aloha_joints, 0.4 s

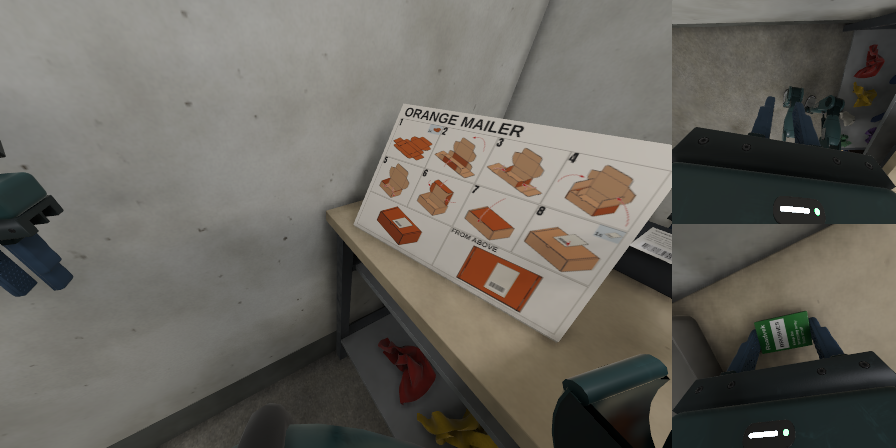R joints 123 84 -127 38 -97 74 -141, 293 -839 867, 3 -33 -94, -100 -10 0, 65. L joints 141 60 -120 115 -62 94 -130, 371 272 998, 0 0 -100, 0 -100 0, 26. Torso joints 271. Base. Camera 114 -20 1214, 78 -19 -60, -24 -97 0
[2.467, 1.048, -2.095, 2.011, -1.082, 1.647, -2.273, 0.24, 2.139, 1.467, -2.214, 0.661, -1.687, 1.298, -2.462, 0.59, 0.271, 0.000, 0.000, 0.000]

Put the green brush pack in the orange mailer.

[2.467, 1.049, -2.095, 2.011, -1.082, 1.647, -2.273, 0.24, 2.296, 1.474, -2.116, 0.732, -1.863, 1.462, -2.470, 0.56, 0.271, 0.000, 0.000, 0.000]
